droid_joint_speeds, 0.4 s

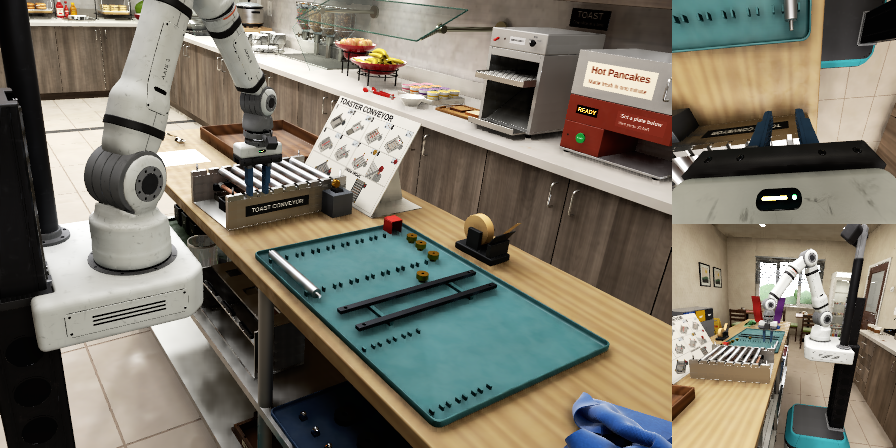R joints -30 19 127 1 35 117, 412 201 132, 0 0 -100, -100 -3 0, 32. Torso joints 582. Base. Camera -152 -1054 635, 50 77 -39, 85 -52 6

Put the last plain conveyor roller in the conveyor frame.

[0.49, -0.02, 0.36, -0.01, -0.33, -0.47, 0.71, 0.000, 0.000, 0.000, 0.000]
